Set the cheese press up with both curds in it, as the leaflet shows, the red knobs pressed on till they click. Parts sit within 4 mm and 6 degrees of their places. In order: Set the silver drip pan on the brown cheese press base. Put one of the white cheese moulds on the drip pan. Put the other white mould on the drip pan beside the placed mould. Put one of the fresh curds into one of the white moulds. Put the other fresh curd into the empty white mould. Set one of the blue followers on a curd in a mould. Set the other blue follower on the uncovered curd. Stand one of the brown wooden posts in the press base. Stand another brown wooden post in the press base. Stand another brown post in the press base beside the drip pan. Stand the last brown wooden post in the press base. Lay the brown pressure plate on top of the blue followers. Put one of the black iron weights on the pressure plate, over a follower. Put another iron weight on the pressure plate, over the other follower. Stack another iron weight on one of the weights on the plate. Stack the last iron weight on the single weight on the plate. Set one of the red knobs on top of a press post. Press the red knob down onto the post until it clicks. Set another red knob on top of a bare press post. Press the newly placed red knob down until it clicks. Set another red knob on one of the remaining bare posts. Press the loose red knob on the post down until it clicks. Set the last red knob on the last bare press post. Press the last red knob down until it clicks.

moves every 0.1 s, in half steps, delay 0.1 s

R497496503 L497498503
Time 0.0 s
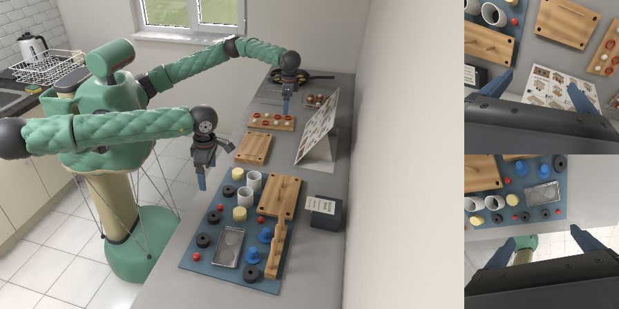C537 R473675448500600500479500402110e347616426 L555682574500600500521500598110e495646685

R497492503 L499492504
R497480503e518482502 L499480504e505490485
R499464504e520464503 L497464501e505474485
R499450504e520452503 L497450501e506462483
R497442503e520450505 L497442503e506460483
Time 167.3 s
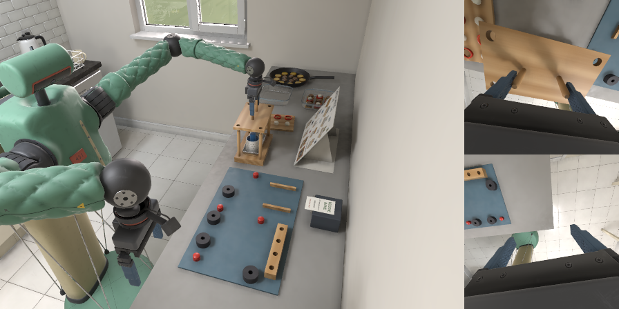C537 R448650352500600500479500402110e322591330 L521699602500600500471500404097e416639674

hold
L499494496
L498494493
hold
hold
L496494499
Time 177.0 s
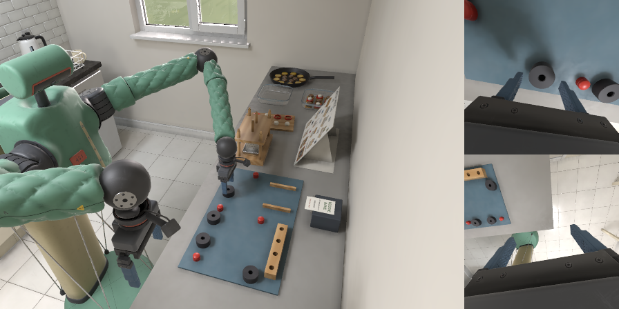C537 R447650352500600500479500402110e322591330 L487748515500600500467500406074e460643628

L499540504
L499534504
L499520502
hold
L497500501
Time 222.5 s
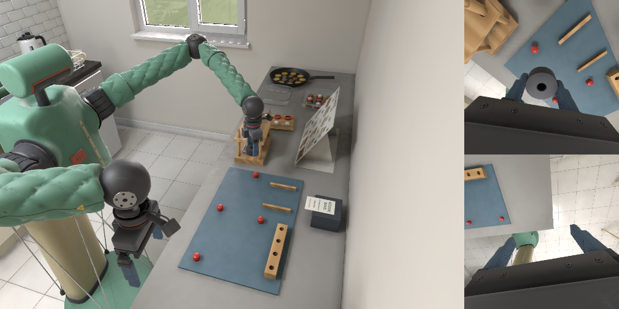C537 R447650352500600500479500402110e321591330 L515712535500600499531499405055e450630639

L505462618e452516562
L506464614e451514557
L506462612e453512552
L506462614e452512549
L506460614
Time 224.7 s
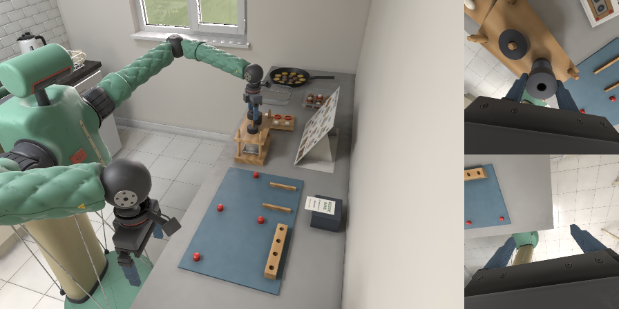C537 R448650352500600500479500402110e322591330 L518702591500600500531500405055e420639671

hold
L496494499
L496498499
L496502501
L497510501
L497518501
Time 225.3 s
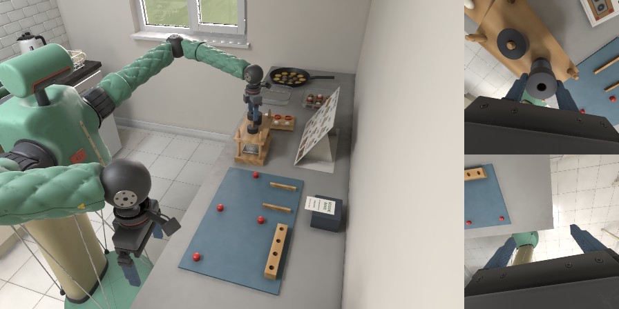C537 R448650352500600500479500402110e322591330 L518703591500600500531500405055e420640671

L497528501
L496534499
L496536499
L498532499
L498520499
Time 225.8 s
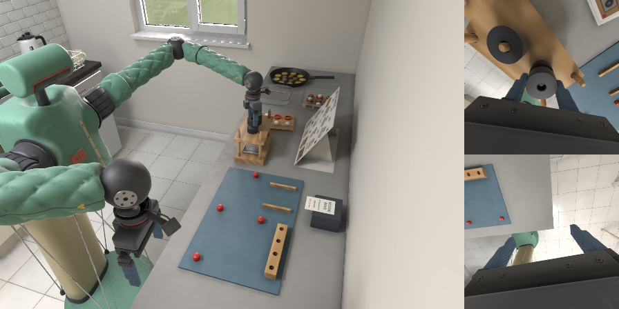C537 R448650352500600500479500402110e322591330 L518712591500600500531500405055e421642671

L498508499
hold
hold
hold
L498498499500500500512
hold
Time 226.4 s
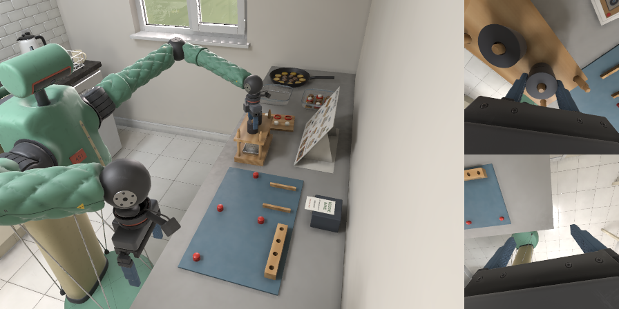C537 R447650352500600500479500402110e322591330 L519715591500600500531500405055e421644671

hold
L496498501
hold
hold
L498496499
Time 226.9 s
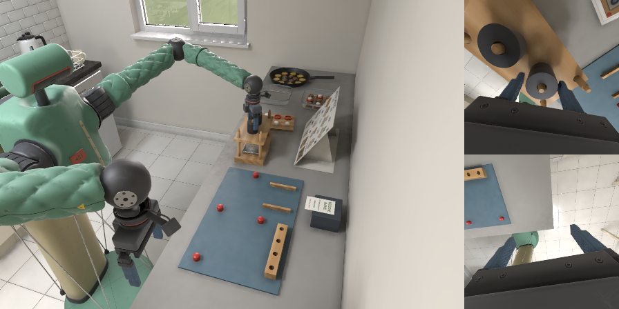C537 R448650352500600500479500402110e322591330 L518716591500600500531500405067e421644671

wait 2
L498494499
L498488499e512488489
L497474501
L496458499
L497444490
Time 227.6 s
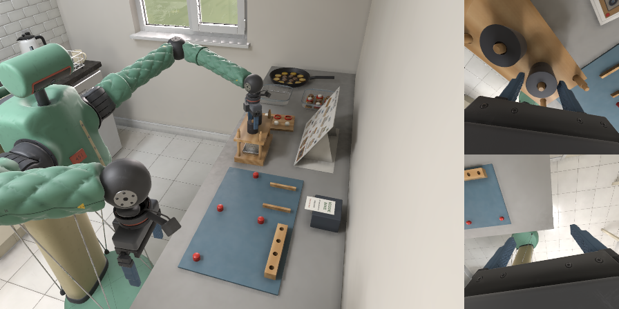C537 R448650352500600500479500402110e322591330 L519714591500600500531500405067e421642671

L498438476500500500496
L500456449
L501480422502500501493e552468452
L502508401e564470441
L502526395500500500496e568478436
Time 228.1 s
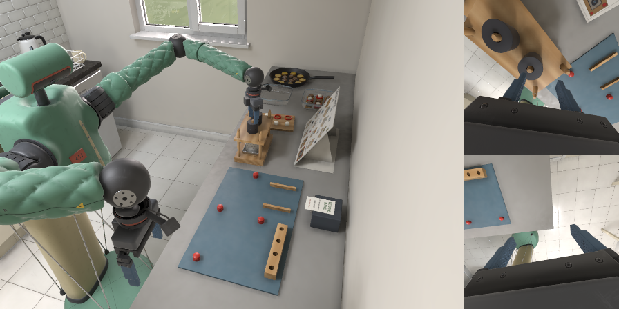C537 R447650352500600500479500402110e322591330 L519703581500600500530500405060e425637667

L501544397e568490436
L499556403500500500497e569498433
L497568408e570506431
L498580419498500499497e564516435
L500590437
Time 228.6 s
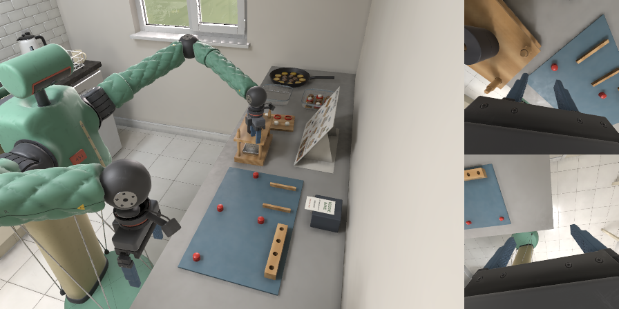C537 R448650352500600500479500402110e322591330 L519716555500600501530501405053e441635651

L500600449498500499497
L499600466
L500592481e539536460
L498574493
L498552499
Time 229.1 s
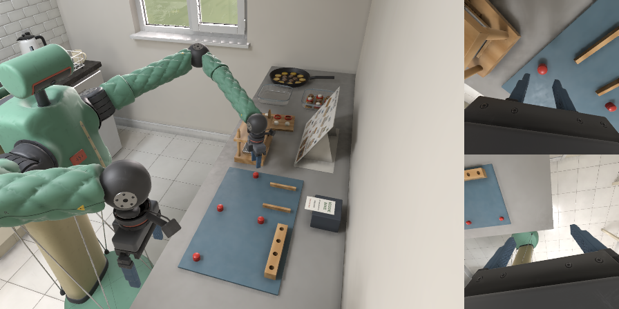C537 R448650352500600500479500402110e322591330 L520741543499600500531500405047e451642641

L497530503
L497512501
L497502501
hold
L499498502
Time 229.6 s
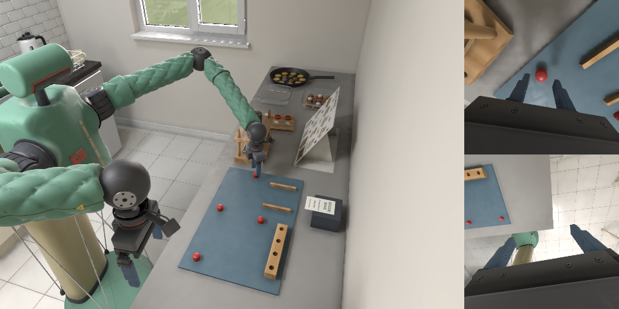C537 R447650352500600500479500402110e321591330 L520749543500600500531500405047e453645640

hold
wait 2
L497498503
L498498506
hold
hold
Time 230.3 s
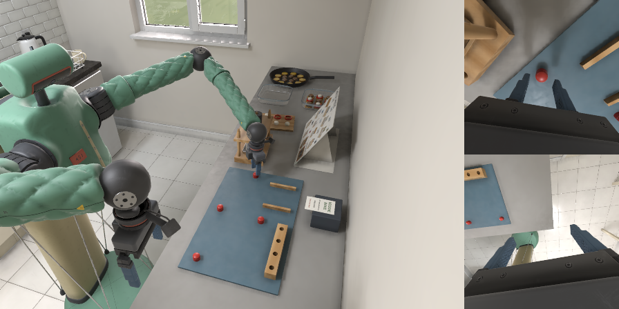C537 R447650352500600500479500402110e322591330 L520749543500600500531500405047e453646640

hold
L497502501
L498510499
L498526499
L497538501
L497534503
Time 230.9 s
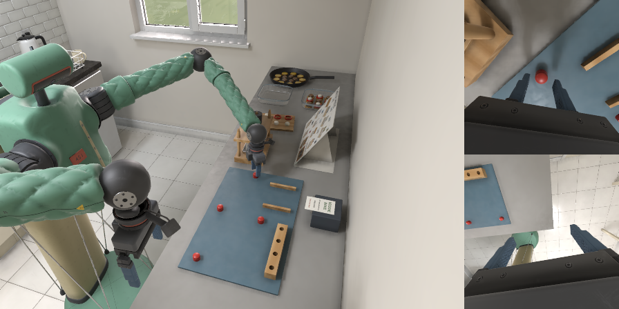C537 R447650352500600500479500402110e322591330 L520752543500600500531500405047e453647640

L499518502
hold
hold
L497496501501500498474
hold
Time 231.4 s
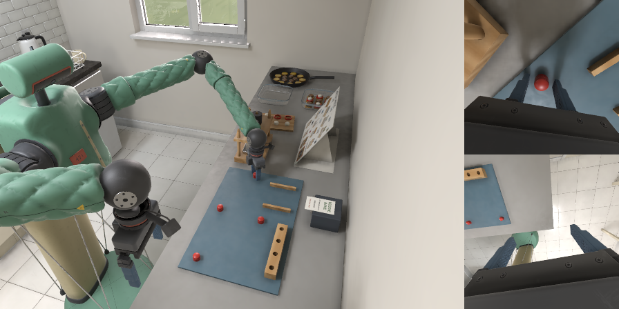C537 R447650352500600500479500402110e322591330 L520757543500600500531500405047e454649639

hold
hold
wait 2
L499496502500500500490
L499488502
L497472503e506490489
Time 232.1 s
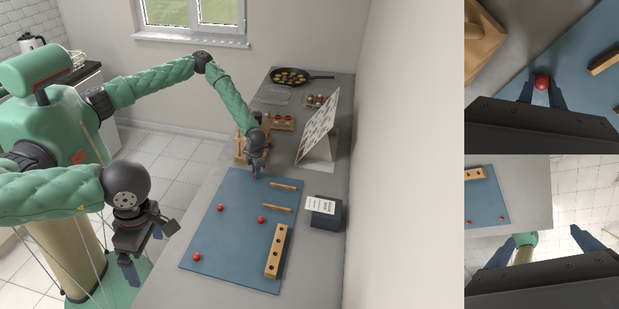C537 R447650352500600500479500402110e322591330 L520757543500600500531500405027e454649639

L497452503e499480496
L497426508e492474504
L498406512e485468512
L497390522e479464518
L495386534e473464525
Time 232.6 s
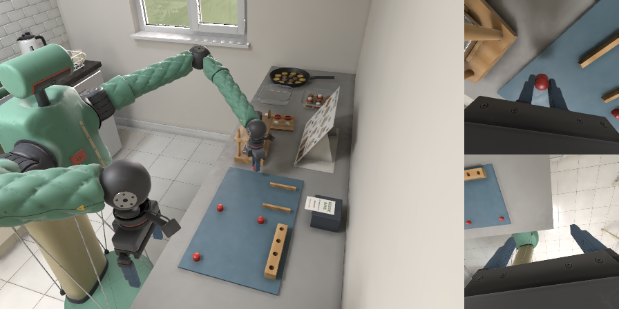C537 R448650352500600500479500402110e321591330 L520743544501600500531500405027e451643642

L496388549
L497394560
L495408572
L495412585
L495426595e451492545
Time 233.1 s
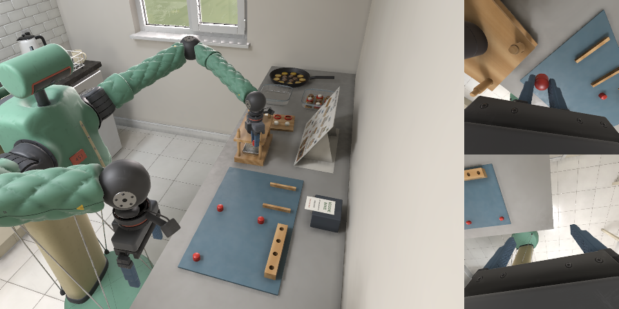C537 R447650352500600500479500402110e322591330 L519716556501600500530500405027e439636653

L495434604e449498546
L493446607e449508546
L491454613e449516546
L493462616e450518542
L493472616e454520537
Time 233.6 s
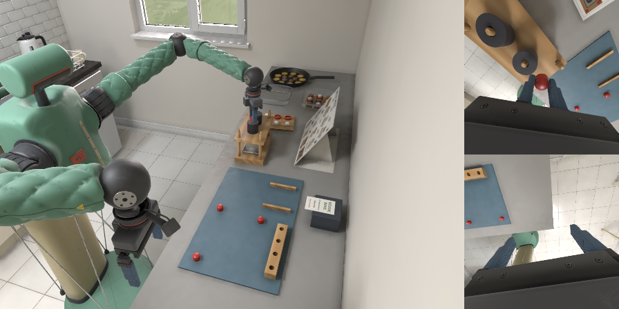C537 R447650352500600500479500402110e322591330 L518700583501600500530499405027e423637668

L494478616
L494482616
L492490618
L493498616
L493512603e468524521
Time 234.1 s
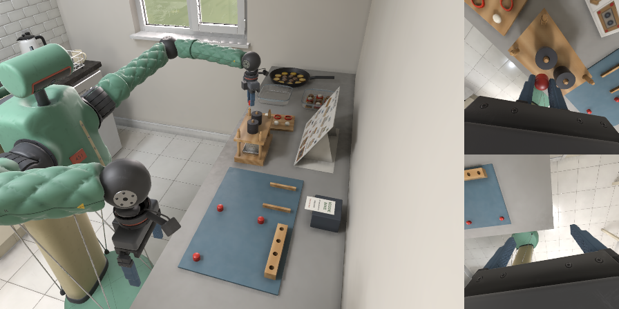C537 R448650352500600500479500402110e322591330 L517695613500600500531499405027e408645679

L495526585e477514513
L495536551e492512506
L497536522e502510501
L497526503
L496512499
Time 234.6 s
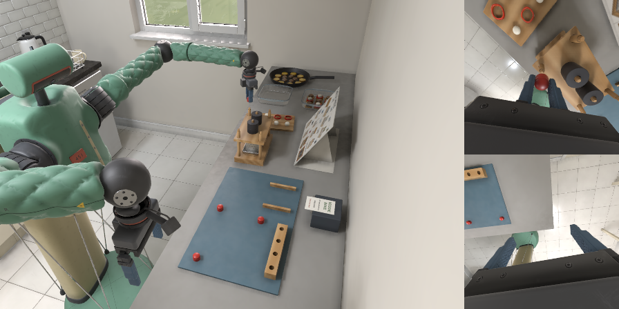C537 R448649353500600500479500402110e322591330 L516704632500600500530500405027e400651684

hold
hold
hold
hold
hold
